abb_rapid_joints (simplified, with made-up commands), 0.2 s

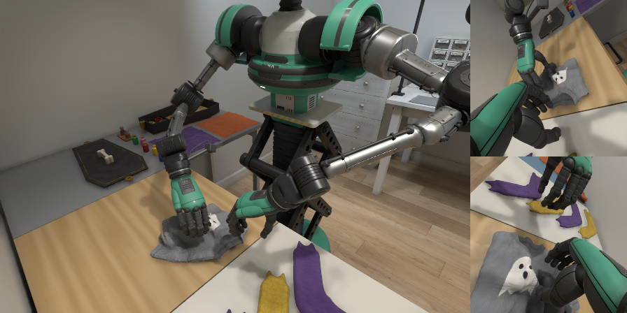R joints 47 18 -62 80 61 -55 -26, 478 61 814, 0 2 -100, 31 95 2, 44, tips 15 18 124, 21 77 125, 4 76 125, -12 77 122, -27 79 109. L joints 58 70 -77 104 108 -44 -56, 431 218 866, 2 -6 -100, -32 94 -7, 36, tips 15 -21 125, 21 -72 125, 4 -72 125, -12 -73 121, -27 -75 110. Torso joints 304. Base. Camera 770 536 1330, -59 -64 -50, -72 70 -5
T_ROB_R: MoveAbsJ [47.2,18.1,-62.1,80.1,61.2,-54.9,-26.0], v10, fine, tool0;
T_ROB_R: g_MoveTo 43.7;
T_ROB_R: Set_thumb [15.1,17.6,124.0];
T_ROB_R: Set_index [21.0,76.5,125.0];
T_ROB_R: Set_middle [4.2,76.1,125.2];
T_ROB_R: Set_ring [-12.4,76.7,121.6];
T_ROB_R: Set_little [-27.2,78.6,108.9];
T_ROB_L: MoveAbsJ [57.9,70.3,-76.7,103.8,107.6,-43.6,-55.7], v10, fine, tool0;
T_ROB_L: g_MoveTo 36.1;
T_ROB_L: Set_thumb [15.1,-21.1,124.6];
T_ROB_L: Set_index [21.1,-72.1,125.1];
T_ROB_L: Set_middle [3.7,-72.4,125.2];
T_ROB_L: Set_ring [-12.2,-72.9,121.5];
T_ROB_L: Set_little [-27.4,-75.2,109.6];
Set_torso [304.2];
Set_base [0.0,0.0,0.0];

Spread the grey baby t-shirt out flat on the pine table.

T_ROB_R: MoveAbsJ [48.8,16.4,-62.1,78.1,58.7,-55.4,-22.0], v80, fine, tool0;
T_ROB_R: g_MoveTo 43.9;
T_ROB_R: Set_thumb [15.2,17.1,124.0];
T_ROB_R: Set_index [21.0,76.8,124.9];
T_ROB_R: Set_middle [4.2,76.0,125.2];
T_ROB_R: Set_ring [-12.4,76.9,121.6];
T_ROB_R: Set_little [-27.2,78.8,108.9];
T_ROB_L: MoveAbsJ [56.5,71.8,-77.8,108.8,103.9,-40.4,-51.8], v150, fine, tool0;
T_ROB_L: g_MoveTo 35.9;
T_ROB_L: Set_thumb [15.2,-21.2,124.7];
T_ROB_L: Set_index [21.1,-71.8,125.1];
T_ROB_L: Set_middle [3.7,-72.5,125.2];
T_ROB_L: Set_little [-27.4,-75.1,109.6];
Set_base [-0.2,0.1,0.0];
